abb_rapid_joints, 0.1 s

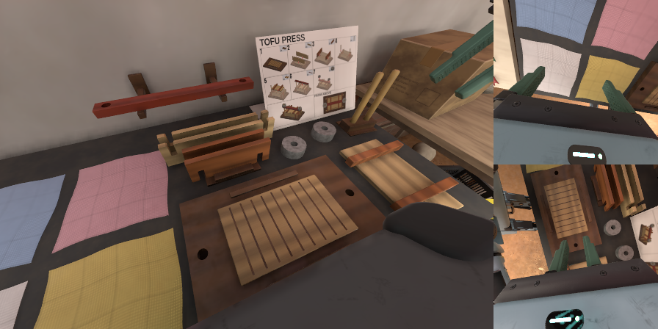R joints 94 84 -8 115 133 -109 -39, 337 -372 317, 13 51 -85, 99 -6 12, 28. L joints 24 124 25 109 125 -88 29, 433 394 244, 0 0 -100, 0 -100 0, 110. Torso joints 271. Base. Head -22 50. Camera 226 -29 416, 60 -24 -77, -37 -93 0
T_ROB_R: MoveAbsJ [94.2,84.4,-8.1,114.8,133.3,-109.1,-38.7], vmax, fine, tool0;
T_ROB_R: g_MoveTo 28.0;
T_ROB_L: MoveAbsJ [24.0,123.9,24.5,108.7,124.6,-88.5,29.0], vmax, fine, tool0;
T_ROB_L: g_MoveTo 110.0;
Set_torso [270.6];
Set_base [0.0,0.0,0.0];
Set_head [-21.9,50.0];

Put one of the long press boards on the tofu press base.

T_ROB_R: MoveAbsJ [104.9,80.6,-16.4,115.6,132.4,-108.5,-42.3], vmax, fine, tool0;
T_ROB_L: MoveAbsJ [23.8,123.7,24.8,108.6,124.5,-88.7,29.1], vmax, fine, tool0;
Set_torso [269.8];
Set_base [0.1,0.0,0.0];
